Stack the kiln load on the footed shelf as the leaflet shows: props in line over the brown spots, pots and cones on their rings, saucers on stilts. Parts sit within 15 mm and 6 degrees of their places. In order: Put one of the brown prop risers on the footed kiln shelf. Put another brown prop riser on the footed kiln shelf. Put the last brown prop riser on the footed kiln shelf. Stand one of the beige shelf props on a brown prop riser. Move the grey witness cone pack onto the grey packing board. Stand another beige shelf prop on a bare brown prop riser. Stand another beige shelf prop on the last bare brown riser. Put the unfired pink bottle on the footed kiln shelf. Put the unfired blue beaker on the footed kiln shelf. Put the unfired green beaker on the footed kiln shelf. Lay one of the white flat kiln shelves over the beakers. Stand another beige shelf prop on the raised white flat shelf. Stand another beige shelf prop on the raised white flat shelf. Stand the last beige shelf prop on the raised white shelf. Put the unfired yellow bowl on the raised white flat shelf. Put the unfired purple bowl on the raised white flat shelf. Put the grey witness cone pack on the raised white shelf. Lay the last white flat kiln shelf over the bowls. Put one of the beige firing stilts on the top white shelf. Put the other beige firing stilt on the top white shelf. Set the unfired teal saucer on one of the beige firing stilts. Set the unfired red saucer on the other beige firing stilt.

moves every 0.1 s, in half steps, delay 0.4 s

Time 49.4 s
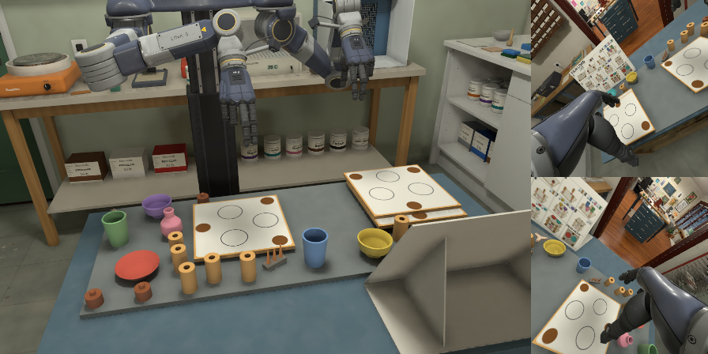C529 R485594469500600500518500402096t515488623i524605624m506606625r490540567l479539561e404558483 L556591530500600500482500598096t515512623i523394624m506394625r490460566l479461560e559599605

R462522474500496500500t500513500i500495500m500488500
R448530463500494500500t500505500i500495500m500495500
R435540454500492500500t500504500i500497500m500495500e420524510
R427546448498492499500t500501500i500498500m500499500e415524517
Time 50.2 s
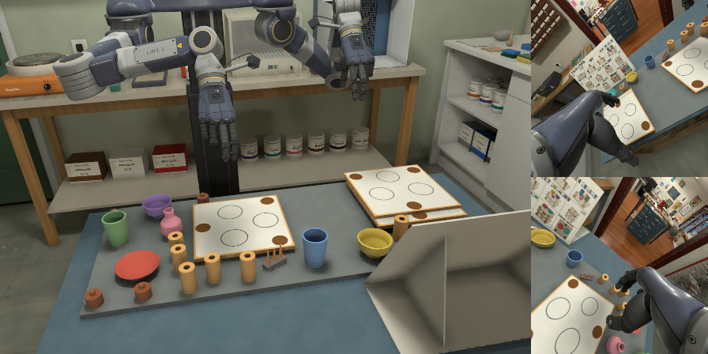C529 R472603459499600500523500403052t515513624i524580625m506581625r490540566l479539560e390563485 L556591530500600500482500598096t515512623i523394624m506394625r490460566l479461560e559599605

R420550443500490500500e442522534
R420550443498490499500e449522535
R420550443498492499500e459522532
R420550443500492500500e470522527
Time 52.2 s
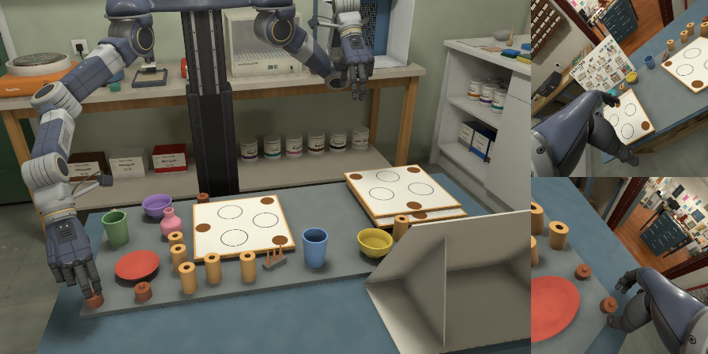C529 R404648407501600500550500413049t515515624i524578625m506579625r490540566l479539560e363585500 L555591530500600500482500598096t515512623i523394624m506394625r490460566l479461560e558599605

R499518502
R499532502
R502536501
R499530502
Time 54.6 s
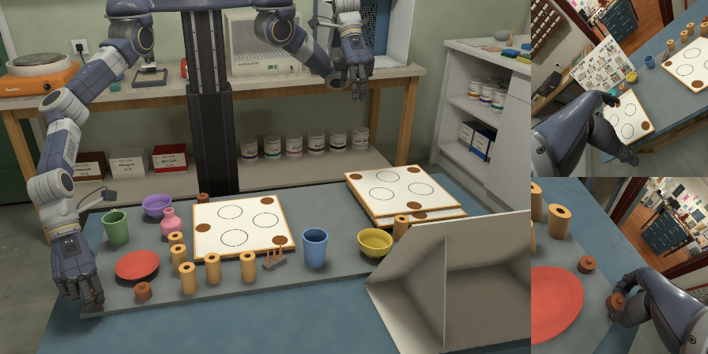C529 R404657406500600500550500413029t515523625i524568626m506568626r490540566l479539560e367589500 L556591530500600500482500598096t515512623i523394624m506394625r490460566l479461560e559599605

R516478509l500500498e491486496
R529472514500498500500r500500497l500500498
R546466522
R561462528500498500500r500501497l500501498
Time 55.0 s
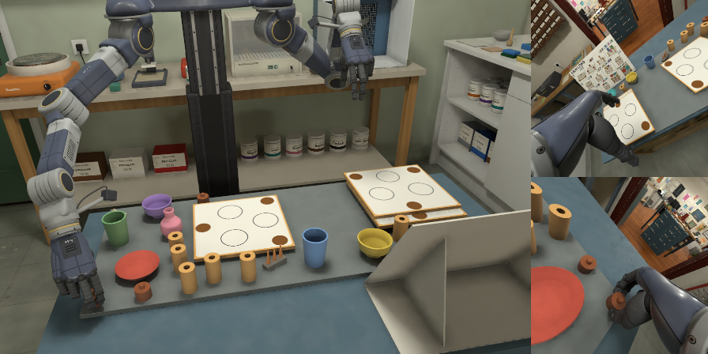C529 R404657407500600500550500413027t515525624i524567625m506568625r490540562l479540556e367589501 L555591530500600500482500598096t515512623i523394624m506394625r490460566l479461560e559599605

R575460533500496500500
R584460538500494500500e504476485
R590462540500494500500r500501498l500501498
R592464541
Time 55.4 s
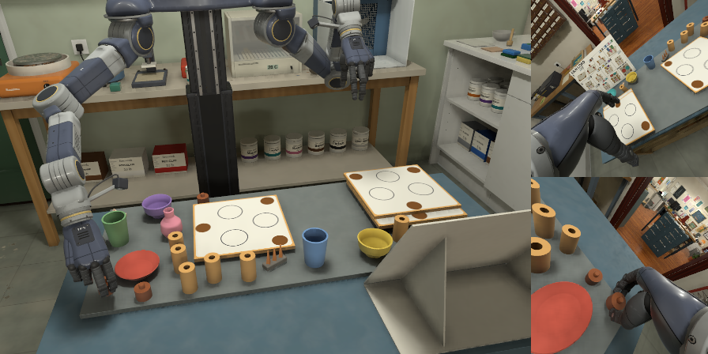C529 R412650410500600500551500414027t515525624i524567625m506568625r490540559l479540554e364586501 L555591530500600500482500598096t515512623i523394624m506394625r490460566l479461560e558599605

R593472542503496500500
R592480541501494498500r499502499e535492476
R592488541500494500500e540492477
R593496542500496500500e547496478
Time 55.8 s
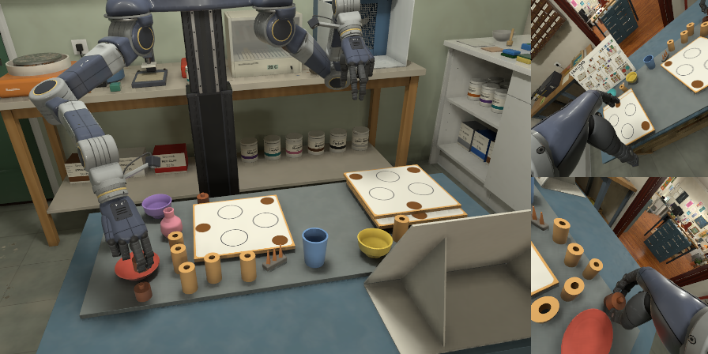C529 R431642418500600500554500416027t515525624i524567625m506568625r490541557l478541552e364582499 L556591530500600500482500598096t515512623i523394624m506394625r490460566l479461560e558599605

R595504543500496500500e553502479
R595510543500494500500e559506481
R595512543500494500500e565510483
R595514543500496500500e568508486
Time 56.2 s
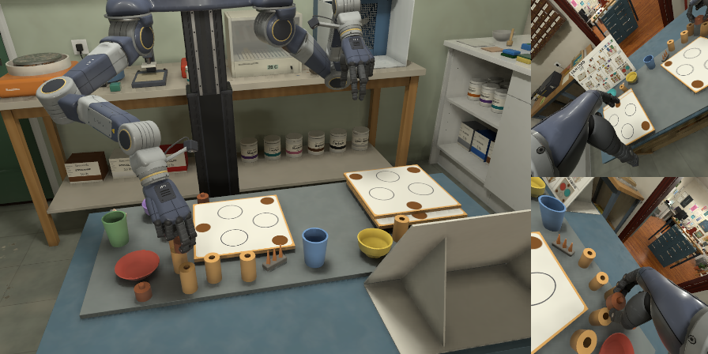C529 R452639427500600500557500418027t515525624i524567625m506568625r490543556l478541551e371580494 L556591530500600500482500598096t515512623i523394624m506394625r490460566l479461560e558599605

R593514542500496497500e571506488
R592514541498494499500e573504492
R586518539e574506498
R578522536500496500500e568508503
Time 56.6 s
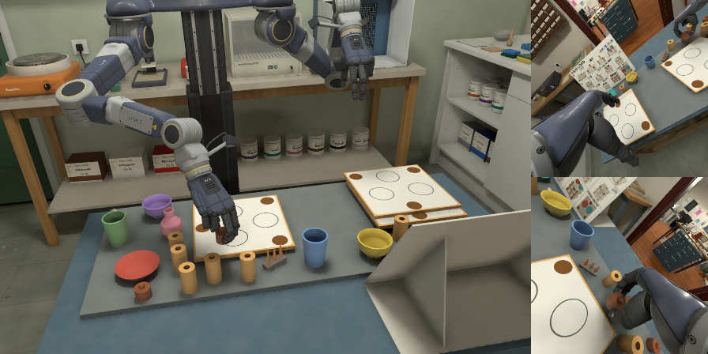C529 R473641436499600501560501420027t515525624i524567625m506568625r490543556l478541551e384581490 L556591530500600500482500598096t515512623i523394624m506394625r490460566l479461560e558599605

R561520528e556508505
R545518524498498499500e544508505
R528514516498498499500
R514510508
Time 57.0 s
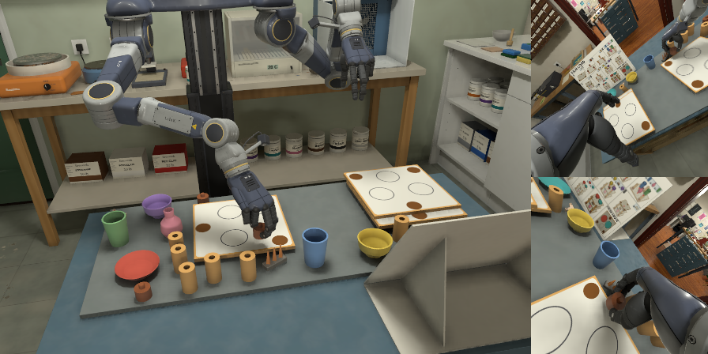C529 R493645445499600500563501422027t515525624i524567625m506568625r490543556l478541551e400582488 L556591530500600500482500598096t515512623i523394624m506394625r490460566l479461560e558599605

R503504502
hold
hold
hold
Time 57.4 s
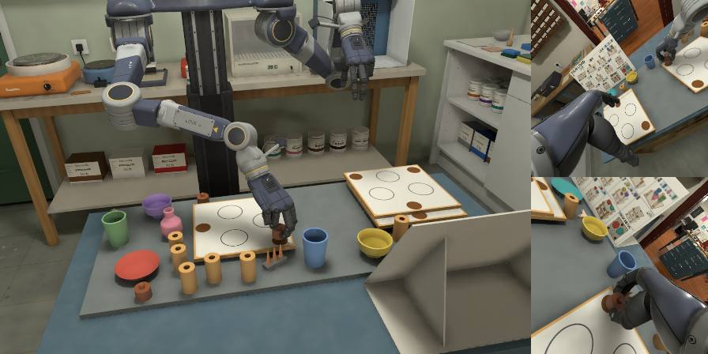C529 R502650449499600500564501423027t515525624i524567625m506568625r490543556l478541551e410584490 L556591530500600500482500598096t515512623i523394624m506394625r490460566l479461560e559599605

hold
R498500503
R496504502
R496510502501500498500
R496512499
R497510500
R498508503
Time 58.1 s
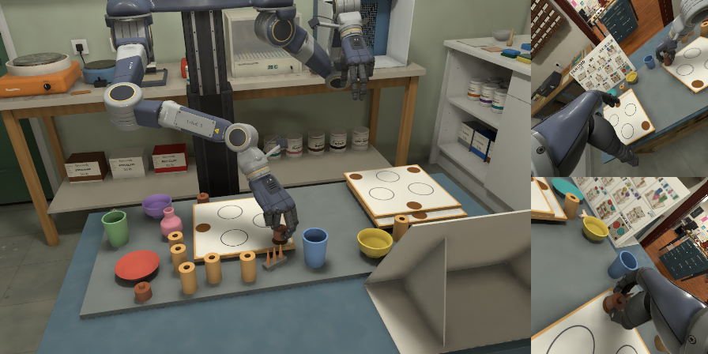C529 R503650449500600500564500423027t515525624i524567625m506568625r490543556l478541551e411584490 L556591530500600500482500598096t515512623i523394624m506394625r490460566l479461560e559599605

hold
hold
Rt501506499i499497500m500497500
R497500500t500499500i500499500m500499500
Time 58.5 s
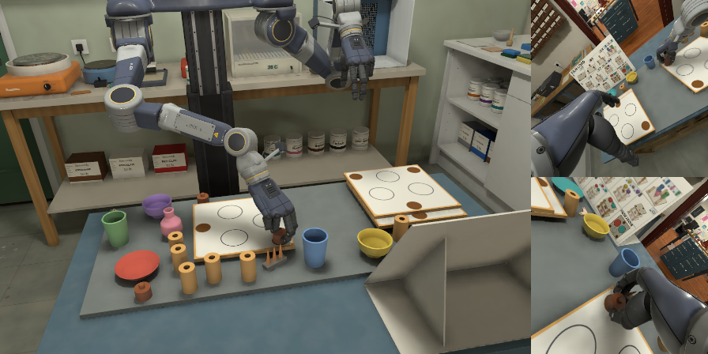C529 R502653449500600501564500423027t515525624i524567625m506568625r490543556l478541551e411586490 L556591530500600500482500598096t515512623i523394624m506394625r490460566l479461560e559599605

Rt500498500i500501500m500501500
R498498503t500497500i500503500m500503500
R498492503t500497500i500504500m500504500
R496484502t500493500i500509500m500508500r500499502l500499501
R494472505498498499500t500493500i500508500m500508500r501496503l501497503
R490464510498494499500r500499505l501498505
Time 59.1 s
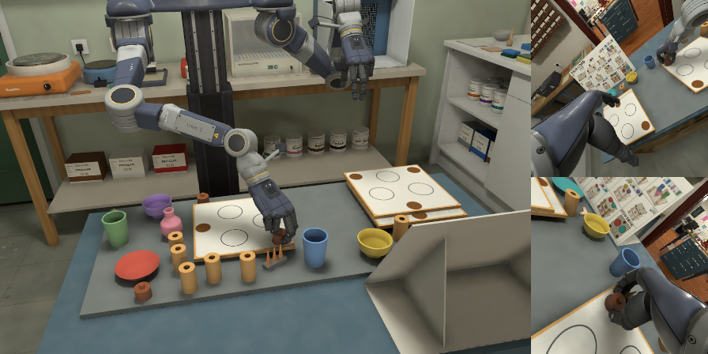C529 R502653449500600501564500423030t515523624i524568625m506568625r490543556l478541551e411586491 L556591530500600500482500598096t515512623i523394624m506394625r490460566l479461560e559599605

R480460520500488500500r500499504
R467460530500484500500i500501500r500501505e452482491
R453468542500476500500l500500502
R443482553502470501500r500501503
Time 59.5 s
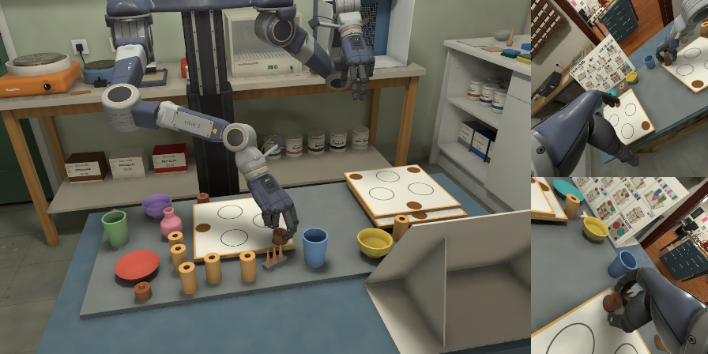C529 R502649450501600500565500424046t515516624i524577625m506577625r490540558l478539553e409585490 L556591530500600500482500598096t515512623i523394624m506394625r490460566l479461560e559599605

R436496562502466501500r500500502l500500502
R433504567500462500500e418504516
R431510569500460500500r500499501l501500502e418498519
R433510567503462500500r500499501e423496523
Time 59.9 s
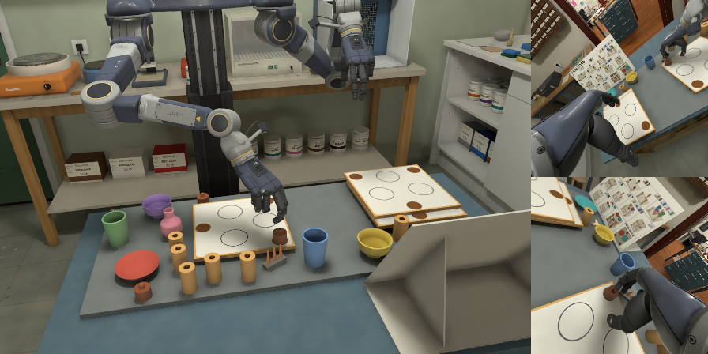C529 R494641457501600500576499434049t515515624i524578625m506579625r490541563l479539557e398582488 L556591530500600500482500598096t515512623i523394624m506394625r490460566l479461560e558598605

R433510567503462500500l500500501e428496526
R431512569502462501500e431492529
R431512569502462501500e434488531
R433512567500460500500e438488533
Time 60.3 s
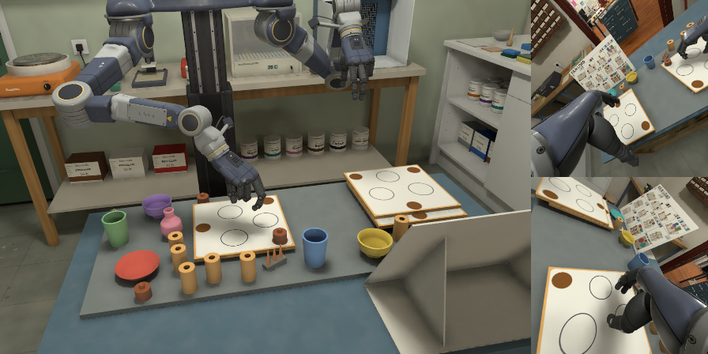C529 R480642471500600499591499458049t515515624i524578625m506579625r490541565l479539559e380583492 L556591530500600500482500598096t515512623i523394624m506394625r490460566l479461560e558599605

R434512565500462500500e442488534
R437510561502464501500
R446508552502470501500
R458508543503476500500
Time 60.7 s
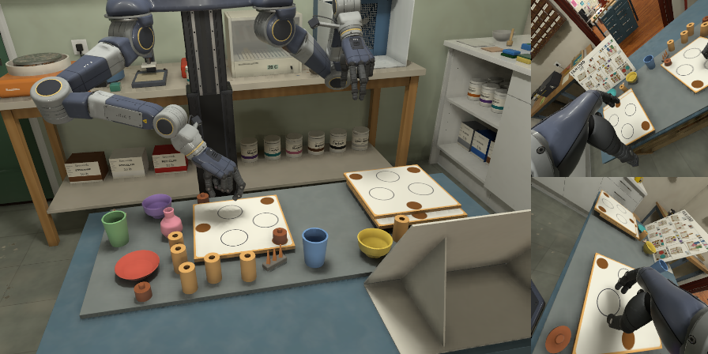C529 R465645485500600500599500485049t515515624i524578625m506579625r490540566l478539559e364581498 L556591530500600500482500598096t515512623i523394624m506394625r490460566l479461560e559599605

R470506530501482498500
R480502520500488500500
R490502510
hold
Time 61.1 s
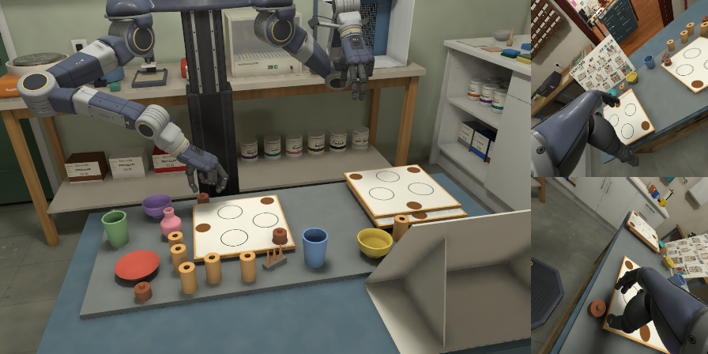C529 R452647497500600500600500510049t515515624i524578625m506579625r490540566l478539559e353579506 L556591530500600500482500598096t515512623i523394624m506394625r490460566l479461560e559599605

R499500502
hold
hold
hold
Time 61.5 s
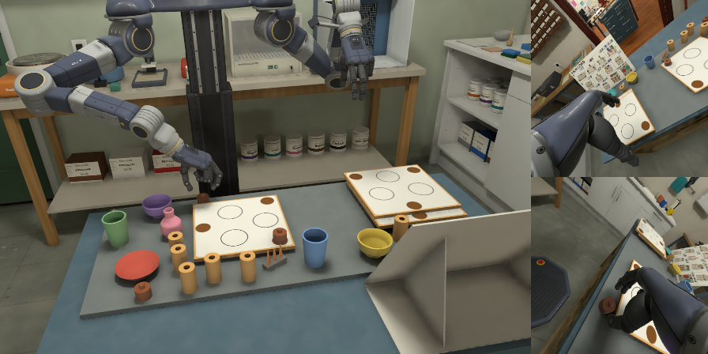C529 R449648501501600500598499517049t515515624i524578625m506579625r490540566l478539559e349579509 L556591530500600500482500598096t515512623i523394624m506394625r490460566l479461560e559599605

hold
R499500502
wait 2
R499508502
R499516502
R499530502
R499538502499500502500e508514499
R499534504e508512499
R499522502e504508501
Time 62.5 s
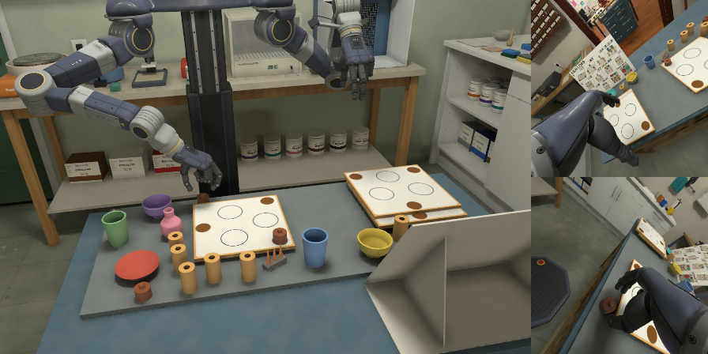C529 R449649501500600500599499517049t515515624i524578625m506579625r490540566l478539559e350580509 L556591530500600500482500598096t515512623i523394624m506394625r490460566l479461560e559599605

R499512502
hold
hold
hold
